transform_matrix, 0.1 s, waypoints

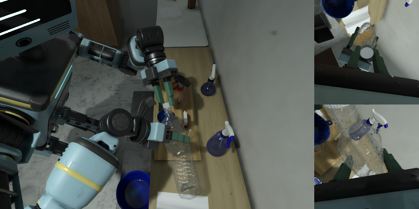R 604 -211 234, 78 9 -62, 61 -33 72, 67. L 571 -123 308, 25 -77 -58, 77 -21 61, 29. Base. Camera 571 -426 720, -6 58 -81, 100 3 -5
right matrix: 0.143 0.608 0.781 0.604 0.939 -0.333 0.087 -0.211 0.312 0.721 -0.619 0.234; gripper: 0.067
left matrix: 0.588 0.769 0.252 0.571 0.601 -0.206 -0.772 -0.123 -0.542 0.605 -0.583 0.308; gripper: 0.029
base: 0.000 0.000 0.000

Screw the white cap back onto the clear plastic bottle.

right matrix: 0.132 0.609 0.782 0.603 0.939 -0.330 0.099 -0.207 0.318 0.721 -0.615 0.238; gripper: 0.063
left matrix: 0.874 0.417 0.249 0.571 0.440 -0.465 -0.768 -0.125 -0.205 0.781 -0.590 0.305; gripper: 0.000
